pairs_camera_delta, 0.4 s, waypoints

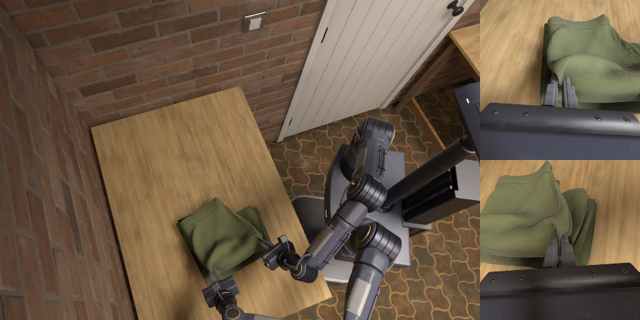R 81 305 1333, -55 -21 81, 78 -48 40, 4. L -96 395 1284, -35 -42 84, 90 -40 17, 6. Base. Camera 1448, 6 -39 -92

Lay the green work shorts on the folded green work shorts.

R: position x=+6 y=+23 z=+17 rotation rx=+0.7 ry=-0.3 rz=+0.2 grip=-4 | L: position x=+6 y=+23 z=+18 rotation rx=+0.6 ry=-0.5 rz=+0.3 grip=-6 | base forward=+0 left=+0 turn_left=+0.0
